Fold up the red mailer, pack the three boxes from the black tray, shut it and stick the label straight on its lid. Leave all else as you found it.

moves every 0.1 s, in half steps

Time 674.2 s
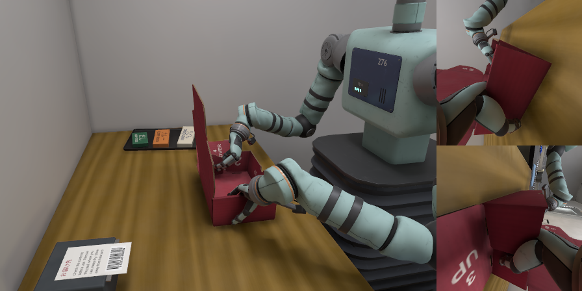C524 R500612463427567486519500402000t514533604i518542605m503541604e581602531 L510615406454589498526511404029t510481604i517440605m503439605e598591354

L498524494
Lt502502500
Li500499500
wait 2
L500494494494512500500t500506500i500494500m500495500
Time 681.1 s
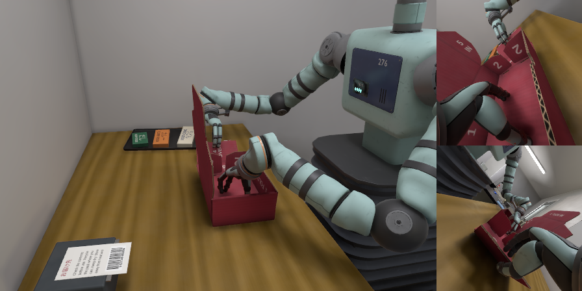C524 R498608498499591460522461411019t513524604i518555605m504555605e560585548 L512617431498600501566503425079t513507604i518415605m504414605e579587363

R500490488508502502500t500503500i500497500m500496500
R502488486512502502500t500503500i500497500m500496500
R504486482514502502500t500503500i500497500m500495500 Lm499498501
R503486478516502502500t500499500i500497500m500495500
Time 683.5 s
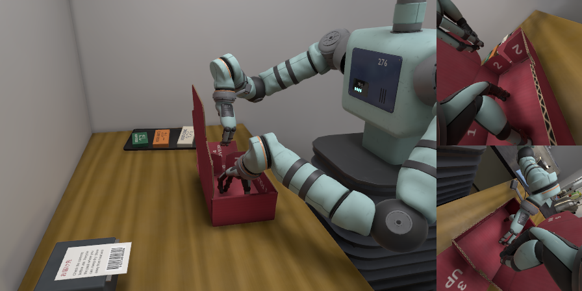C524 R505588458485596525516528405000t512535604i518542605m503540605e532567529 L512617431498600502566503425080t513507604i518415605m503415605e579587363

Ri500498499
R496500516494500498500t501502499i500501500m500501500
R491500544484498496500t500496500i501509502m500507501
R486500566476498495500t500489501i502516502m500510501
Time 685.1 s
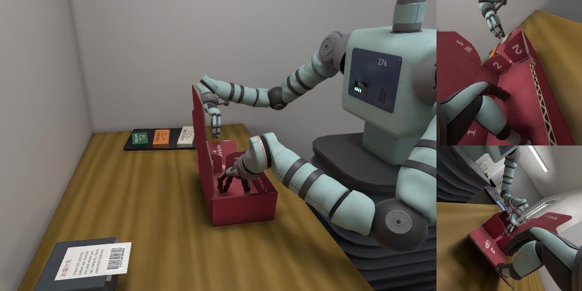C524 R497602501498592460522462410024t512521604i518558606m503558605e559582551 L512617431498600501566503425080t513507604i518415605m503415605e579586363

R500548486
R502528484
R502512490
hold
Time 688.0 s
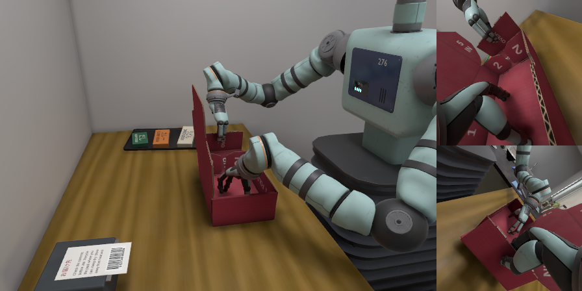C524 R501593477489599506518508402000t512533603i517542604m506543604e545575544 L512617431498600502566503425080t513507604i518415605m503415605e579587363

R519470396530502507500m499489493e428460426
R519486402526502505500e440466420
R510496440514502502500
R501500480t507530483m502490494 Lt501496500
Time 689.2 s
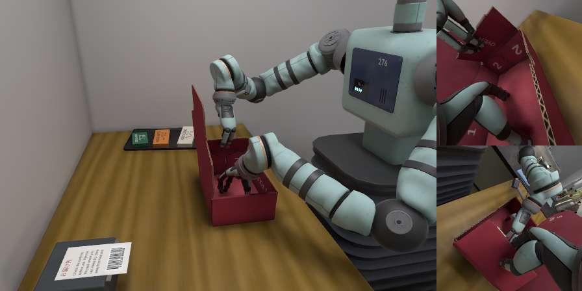C524 R505589458485595526516528405002t512530603i517544605m501545605e532567530 L512617431498600501566502425080t513507603i518415605m503414605e579586363

Rt500499500i500502500m500502500
Rt500495500i500507500m499507500
Rt501488500i500514500m500513500
Rt501480500i500518500m501516500 Lm500502502
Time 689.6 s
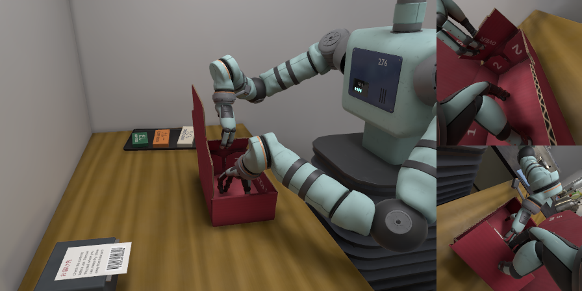C524 R505589458485596525516528405019t512522604i518553605m500554605e533568530 L512617431498600501566502425080t513507603i518415605m504414605e579586363

Rt502474499i500519500m501518500
Rt502477498m502513500
Rt501484498m502508500
Rt502492498i500503500
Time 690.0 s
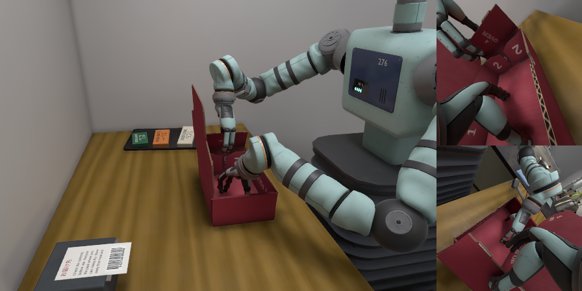C524 R505589458485596525516527405059t514497602i518569605m503569605e533568530 L512617431498600501566502425080t513507603i518415605m504414605e579586363

Rt502498500
Rt501503500
Rt500506501
R498494504498500500500t499508501 Lm499503502
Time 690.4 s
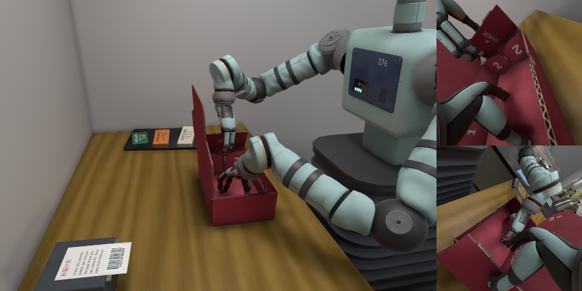C524 R505589459485596525516527405058t515499603i518569605m503570605e533568530 L512617431498600501566502425080t513507603i518415605m504414605e579586363

R495474526484498500500t498508501
R493456552470494499500t498507500
R484456568464494501500t499505501e540518561
R478466571464494501500e545524553
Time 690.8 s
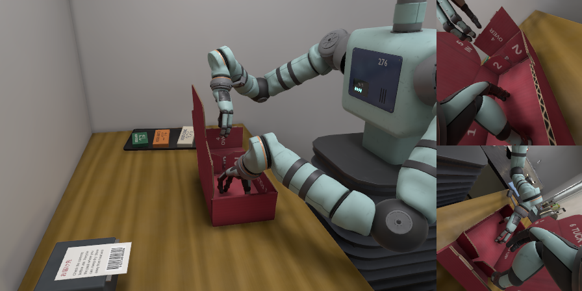C524 R503581469484599503519506402051t513506604i518569605m503570605e538570540 L512617431498600502566503425080t513507603i518415605m503414605e579586363

R472478573464494499500t500502501e545524545 Lt501495501
R466490575464494499500t500502500e543524535
R466500575464494499500t500502500e543526525 Lm500503501
R468510575464492499500e538526517
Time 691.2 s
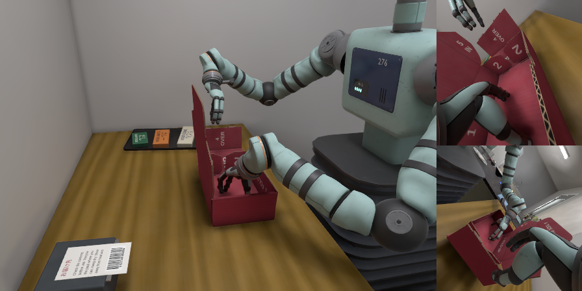C524 R496579484486596474524478405049t513509604i518569605m503570605e548575548 L512617431498600502566503425080t513507603i518415605m503414605e579586363

R470520575464494501500 Lt501495501
R474524567468494501500
R483514540480496499500
R494504512
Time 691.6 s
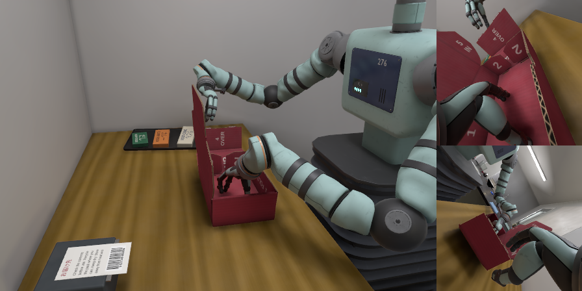C524 R491583496487588455528460413048t513509604i518569605m503570605e553579550 L512617431498600501566502425080t512508603i518415605m503415605e579586363

hold
Lm501503502
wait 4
R500498498
Lm500503503
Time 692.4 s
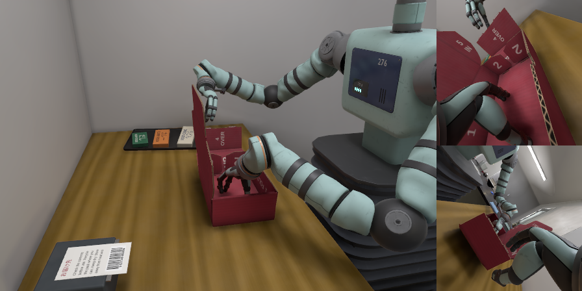C524 R492583495487589456528460412048t513509604i518569605m503570605e553579550 L512617431498600501566502425080t513507603i518415605m504415605e579586363

hold
R498498498
R500514496494498498500
R500540490482496497500
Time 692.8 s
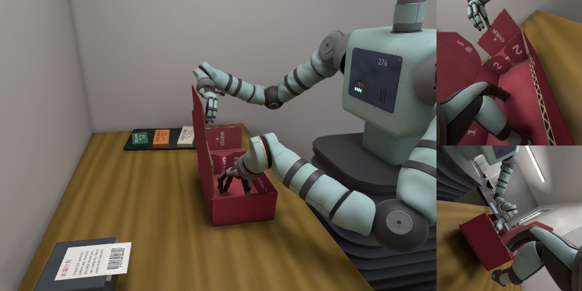C524 R492585495488587452528457414048t513509604i518569605m503570605e553579549 L512617431497600502566503425079t513507603i518415605m503415606e579587363

R500554488472496495500
R498556490468494493500 Lm500503501
R498542484468492493500
R503520464470492493500
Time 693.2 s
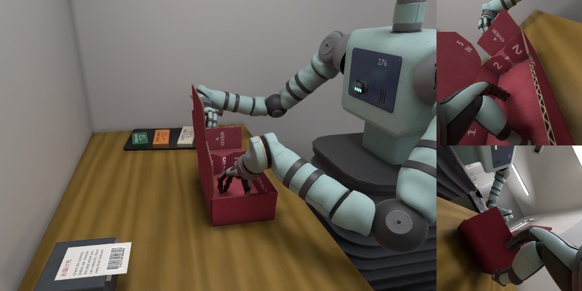C524 R492595490495573432530436429048t513509604i518569605m503570605e555586542 L512617431498600502566503425080t513507603i518415605m503415605e579587363

R506506446472492495500
R508502436470492495500
R512504428476494495500
R514508422488498498500e510526444
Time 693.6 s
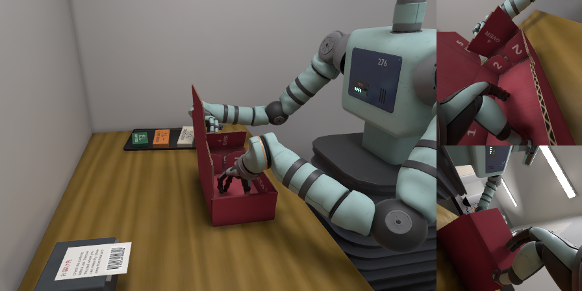C524 R495596476501559420531423444048t513509604i517570605m503570605e555590532 L512617431498600502566503425080t513507603i518415605m503415605e579587363

R514508428506502500500
R514508442520506503500
R511508454530508505500i500500501
R509506460534508507500
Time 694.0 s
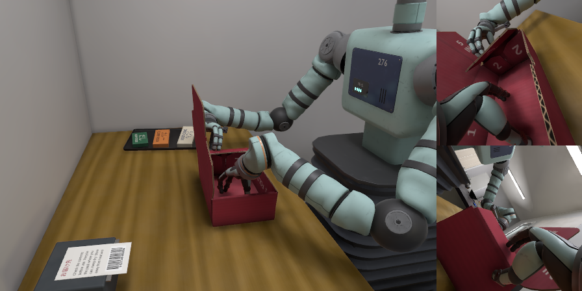C524 R497599464496572430530434431049t513509604i517571605m503570605e558594526 L512617431498600502566503425080t513507603i518415605m503415605e579586363

R507506468536508509500 Lm501503502
R505510480536510507500i501499500
R504518488532508505500
R504524492524506505500t500502501i501499500
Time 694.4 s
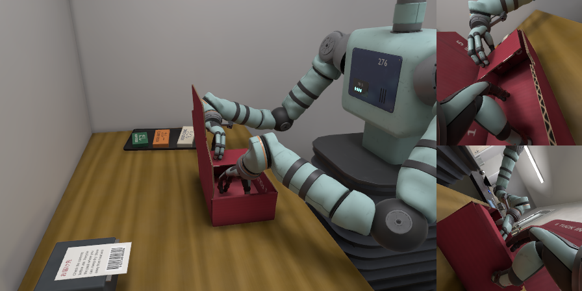C524 R498602460488586451528455415051t512507604i518570606m503570605e558594526 L512617431498600501566503425080t513507603i518415605m503415605e579586363

R502526494514504502500t500503501i500499500
R500530498504500500500e510508486 Lt501496500
R500526500498498500500t501506500i500498500m500499500
Rt501509500i500496500m500498500 Lt502496500
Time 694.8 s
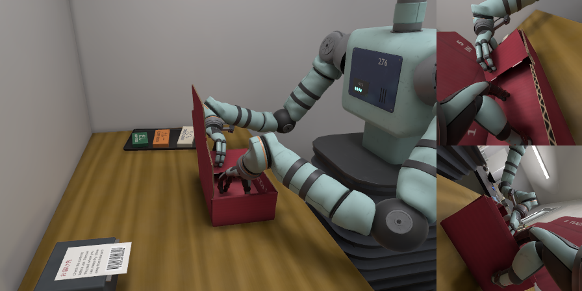C524 R499607460487587453528458413051t512506605i518570606m503570605e560595525 L512617431498600502566503425080t513507603i518415605m504414605e579586363

R498504500 Lm500503501
Lt502495501
hold
R500502498
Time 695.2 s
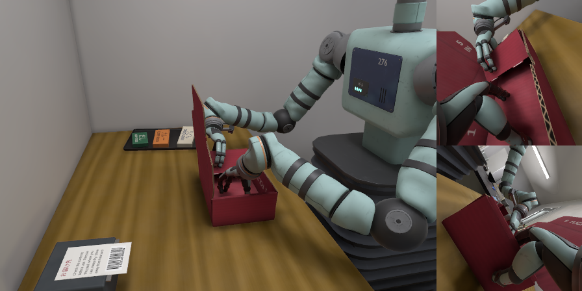C524 R498607461487588454528458413049t512508605i518569606m503568605e560595525 L512617431498600501566502425080t513507603i518415605m503414605e579586363

R500504500502502502500 L502518498
R500506500508502508500
R502508500512504512500i500496500
R502508502514504514500 Lt502495501
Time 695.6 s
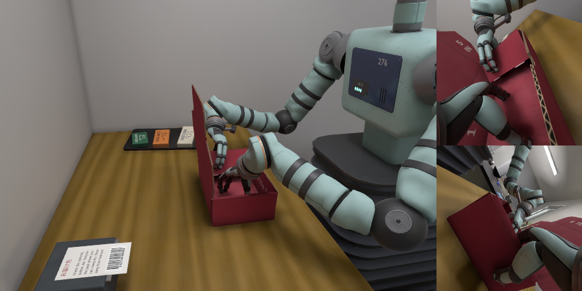C524 R498608461479589460528466410045t512511605i518568606m503568605e562596525 L512617431498600501566502425080t513507603i518415605m503414605e579586363

R500508504514506516500t501507500i500495500m500497500
R500508504514506516500t501507499i500494499 Lm501503502
R502508504512506516500t501507499i500493499m500496500
R502508504510504514500t501508499i500492499m500495500
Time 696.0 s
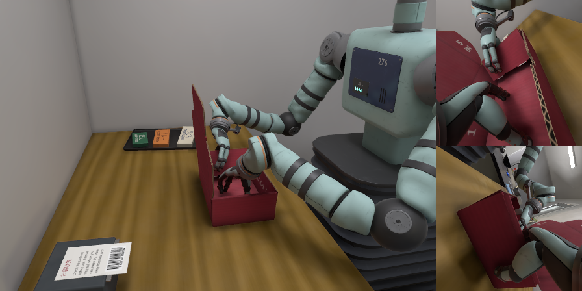C524 R498610462466589470527479406035t512516604i518563605m503565605e565598525 L512617431498600501566502425080t513507603i518415605m504414605e579586363

R500508508510504514500t501508499i500493499m500495499
R498508512508504514500t501509498i500493499m500495499
R498506510504502510500t501509498i499492498m500495499 Lm500504503
R498506506t500508498i499490498 Lm500504502
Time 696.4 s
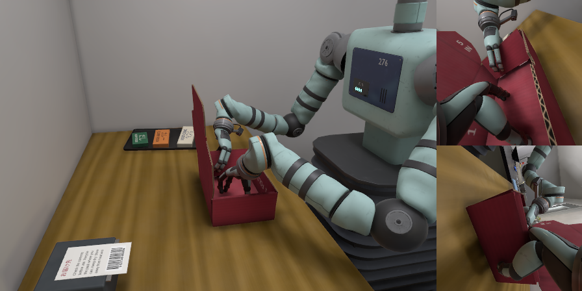C524 R498611464458587474527485405023t513524603i518561605m503559604e569599525 L512617431498600501566502425079t513506603i518415605m504414605e579586363

Rt500507499i499488498m500495500
Rt501508499i500488498m500495500 Lm500505502
Rt501509498i500488498m500495499
Rt502512497i500487497m500494498
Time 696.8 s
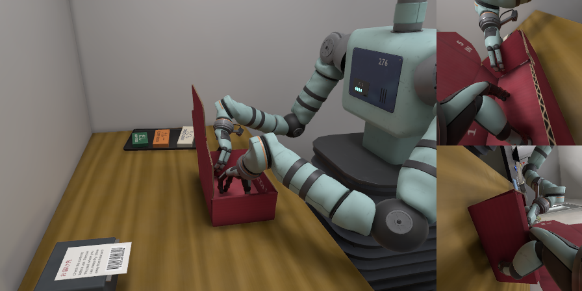C524 R498612464458587474527485405017t512526603i518556605m503556604e569599525 L512617431498600502566503425079t513506603i518415605m503414605e579586363

R496502502t502513496i500487496m500494498
Rt502514496i499487496 Lt503496501
Rt502515495i499487496m501495499
Rt502516495m501495499 Lt503496500m500505501
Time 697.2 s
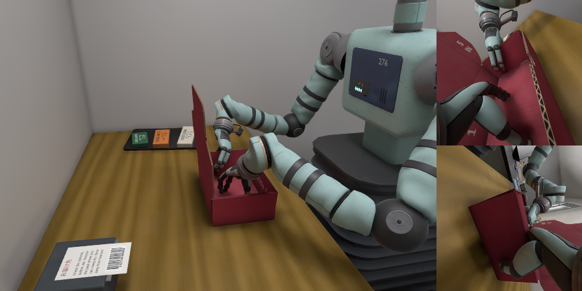C524 R498612464458587475527485405012t512528603i517552604m504552604e569599525 L512617431498600502566503425080t513507603i518415605m503414606e579586363

R498500500t502517494i500487496m501494498
Rt502518493m500494498
Rt503520493i499487495m500494498
R498500498498500500500t503521492i499487495m500494498
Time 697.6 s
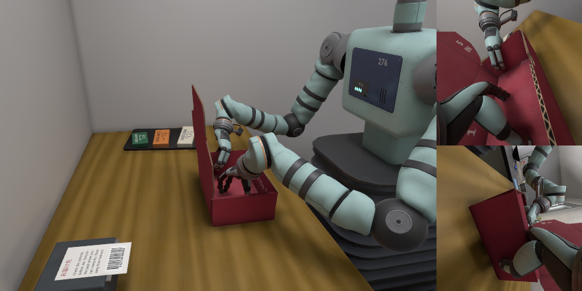C524 R498612465458587475526486405008t512529603i518549604m504550604e569599525 L512617431498600501566502425080t513507603i518415605m503414605e579586363

Rt503522491i499487495
Rt503522490m500494497
Rt503523490i498488495 Lt503496501m501505502
R498504496498500500500t504523489i498488494
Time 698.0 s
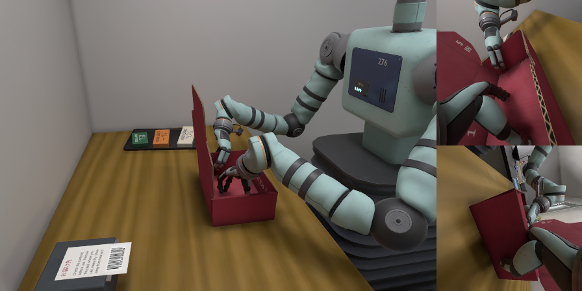C524 R498612465458587475526485405004t512531603i518547604m504548603e569599525 L512617431498600501566502425079t513506603i518415605m503415605e579586363

R498512496498504500500t503521491i499490495m500496498
R496518498500508500500t503518493i500492497m500497499e516510484 Lt503496501
R496522500502510500500t503515494i500493497m500498499
R496524500504510502500t503513495i499494497m500499499
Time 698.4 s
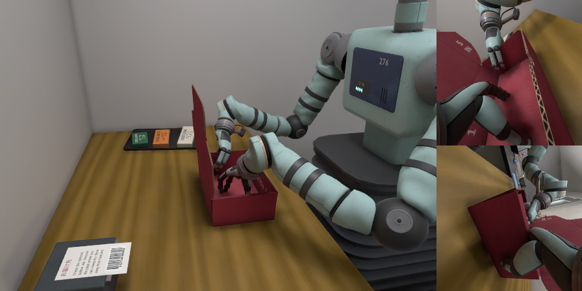C524 R498613465457588479519487403004t510531602i518547603m504549603e571600523 L512617431498600501566502425078t513505603i518415605m503414605e579586363

R494526502504510502500t504512496i499495498m500499500
R494524504502506502500t504511497
Rt504510497i500496499
Rt504509497
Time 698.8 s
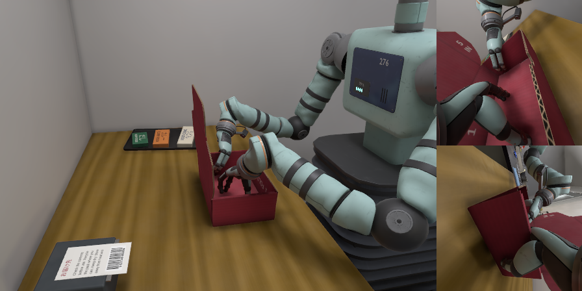C524 R498614465456588483515489402005t510531602i517548604m504550604e572601523 L512617431498600501566502425078t513505603i518415605m503414605e579586363

Rm500498499 Lm502507502
hold
Rt502505498i500497499m500499499 Lm502507501
Rt500501500i500499500m500499500
Rt500499500i500501500m500501500
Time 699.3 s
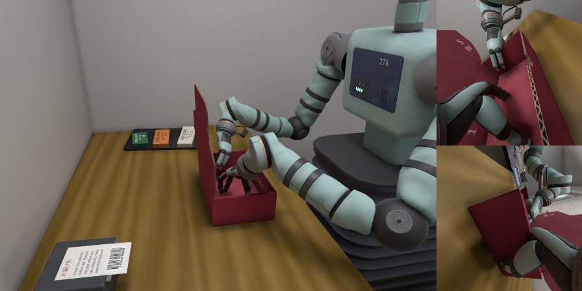C524 R498614465456588483515489402007t510530603i517548604m504550604e572601523 L512617431498600501566502425078t513505604i518415605m504414605e579586363

R494520504t500499500i500502500m500502500 Lm501508501
R494522504t500498500i500503500m500503500
R494524504500500502500t500498500i500503500m500503500
R494526504t501491501i500508501m500508501
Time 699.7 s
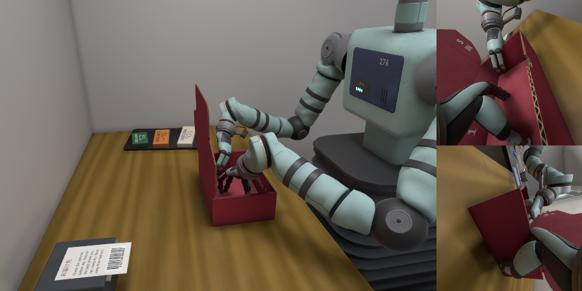C524 R498614465457589483514489402012t510528603i517552604m504553604e572601523 L512617431498600501566502425078t513505604i518415605m503413605e579586363

Rt502487501i500512501m500511501 Lm501509502
R492524506t502488501i500511501m500510501
R492526506t502492501
Ri500503500
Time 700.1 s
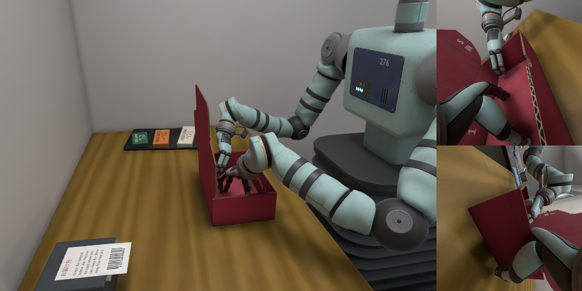C524 R498614465457589484514489402036t512515604i517563605m503564605e572601523 L512617431498600501566502425078t513504604i518415605m503413605e579586363

Ri500502500
Lm502510501
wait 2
R492518502 L510474502500486502500t501491503i500502500m501508501
R494512498 L520430505502474506500t500486501i500508500m500511500
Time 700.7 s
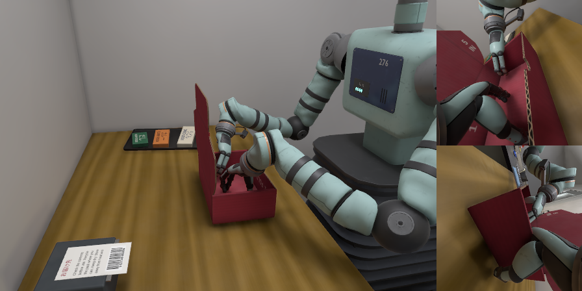C524 R498615465457589484514489402038t512514604i517564605m503564605e572601523 L514613431497600501571503430070t515501605i517416606m504420606e580587363

R496508498 L520398507504470508500t498486500i500510499m499510499e496496500
L522390505504468510500t498493499i500510499m499511499e486492508
L518390502502468510500t499494499i500510500m500512500e472484511
L508390500502470510500t500496500i500513500m500510500e460476517
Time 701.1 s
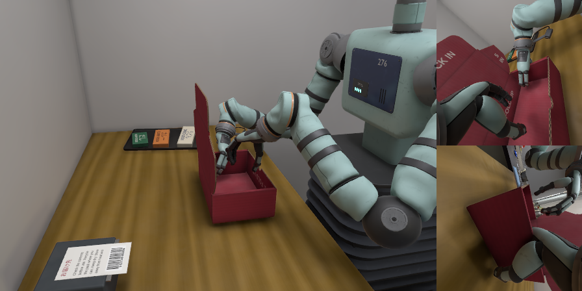C524 R497615464456588484515489402038t512514604i517564605m503564605e572601522 L517589431489599502585511449045t513489604i517429605m504433605e577585364

L496392498504470510500t500496500i500506500m500505500
L488392494504468510500t500496500i500505500m500503500
L486392492502468510500t500497500i500503500
L486394494502470510500t500497500
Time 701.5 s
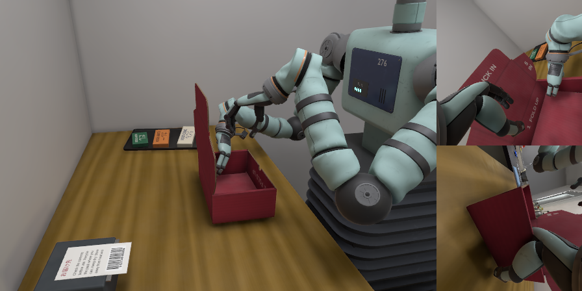C524 R497615464456588484515489402038t512514604i517564605m503564605e572601522 L515566430481598501594519471035t513485605i517437605m504437605e565576368

L486394494502470510500t501489498i500508499m500505499
L484394494502468510500t500498500i500502500m500501500e436390492
L476402495504468510500t500501500i500499500e441352466
L466414495504466510500e457346465
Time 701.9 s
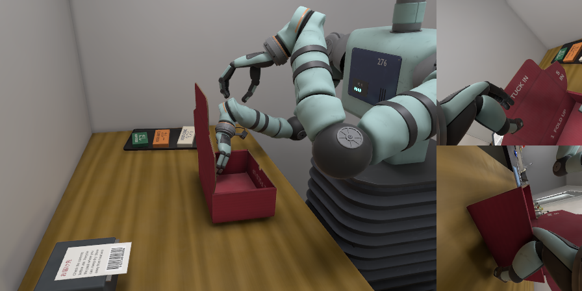C524 R497615464456588483515489402038t512514604i517564605m503564605e572601522 L510544428473596497596527494030t513482604i517439605m504439605e551552367

L440446500504466510500m500499500e472388491
L416482508504468510500m500499500e481454523
L418514512504474512500e489506536
L436538510502482512500
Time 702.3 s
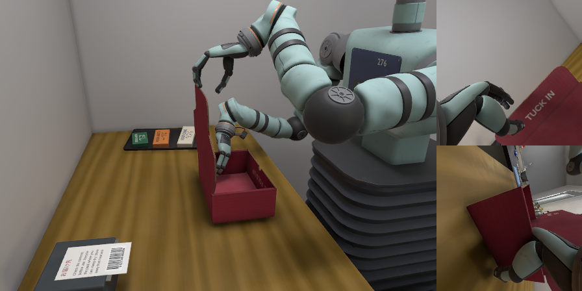C524 R497615464456588484515489402038t512514604i517564605m503564605e572601522 L493541429467594493593534516033t513483604i517438605m504438605e546538370

L464554505502490510500
L488564502500498508500
L500568500498500508500e516554492
L502562500498500510500e516550492
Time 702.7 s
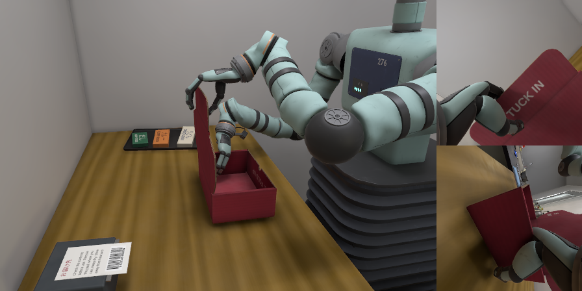C524 R497615464456588484515489402038t512514604i517564605m503564605e572601522 L490555429461592491590540518033t513483604i517438605m504438605e548547370

L504536502497500518500
L506512502495500528500
L508500502493502532500
L508498502493502532500
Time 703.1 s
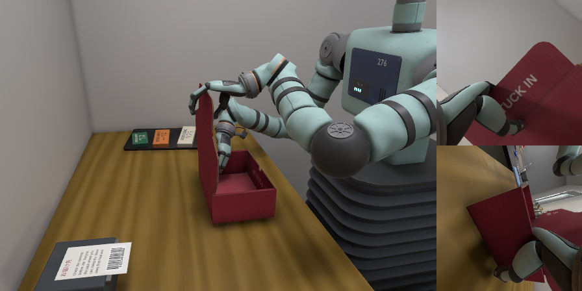C524 R497615464456588484515489402038t512514604i517564605m503564605e572601522 L491558429443581488580558516033t513484604i517438605m504438605e551552368

L506500502493500532500
L506500504493500534500t500499500
L506500504493500534500i501501500e502500494
L506500502493500534500t500497500
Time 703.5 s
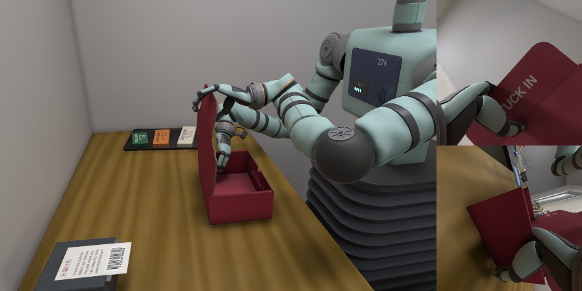C524 R497615464456588484515489402038t512514604i517564605m503564605e572601522 L491557430425564484563577513036t513487605i518437605m504438605e552554366

L506498502493500534500
L506498502493500534500t500495500
L506500502493500534500t500493499
L504500500493500532500t500492499e500500502
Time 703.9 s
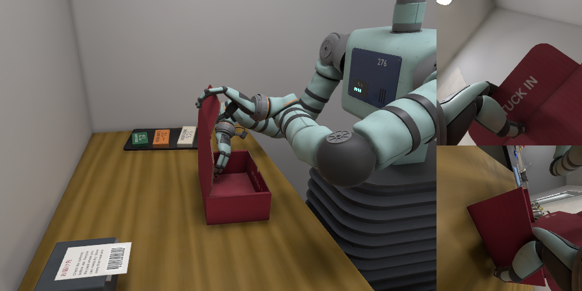C524 R497615464456588483515489402038t512514604i517564605m503564605e572601522 L493557430412543482542590509038t512488605i518437605m504438605e553556366

L502500500495500520500t500490499i499502500
Li499503500
L498500500498500502500t501489499
Lt501488499
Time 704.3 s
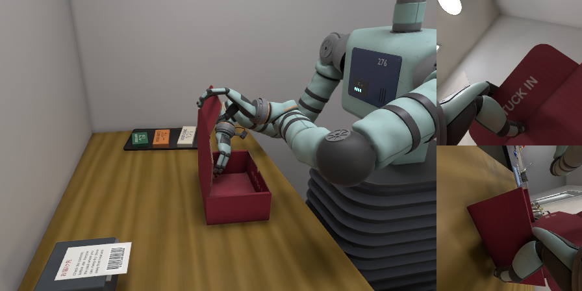C524 R497615464456588483515489402038t512514604i517564605m503564605e572601522 L493556430410539481538592507037t512487605i518437605m504438605e553555366

Lt501490499i500501500m500498500
L500508500498500504500t501496499i500495500m500492500
L500522500498500508500t501504500i500487500m500487500
L504532502498500510500t500513500i500481499m500483500
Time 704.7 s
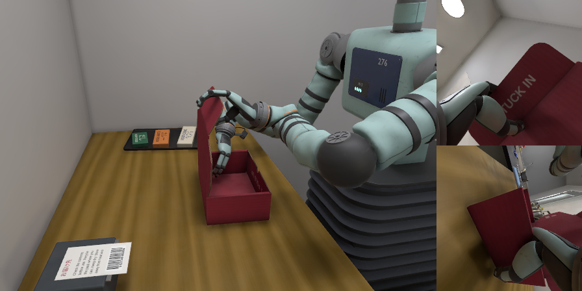C524 R497615464456588483515489402038t512514604i517564605m503564605e572601522 L493558430408535481535594507047t513486605i518425605m503429605e553556366

L508536502498500510500t500522500i500479497m500482500
L508534502498500510500t500522498i500484497m500484500
L508532502498500510500
L506530502498500508500i500497499e504512506
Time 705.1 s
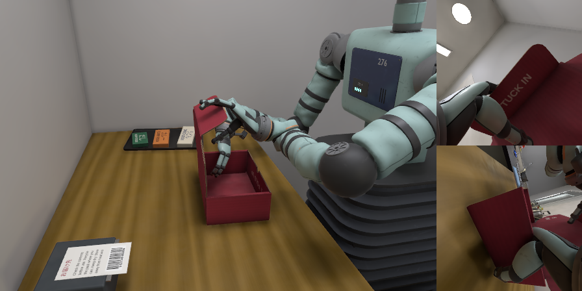C524 R497615464457589483515489402038t512514604i517564605m503564605e572601522 L495565430406529481528596506080t513509603i518403601m503411605e555562367

L502530500498500506500i500503501
L496530500498500506500t500501500i500506502
L494528500498500506500i500508503
L490524498498500504500i500508503
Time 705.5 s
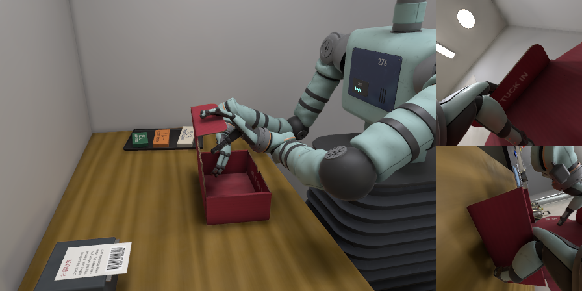C524 R497615464456589483515489402038t512514604i517564605m503564605e572601522 L495571430405524480524597504080t513511603i518409603m503410605e556564369

L484522498498500504500i500509503
L486516498i499509503
Li499509502
L506496502502500490500i499508502
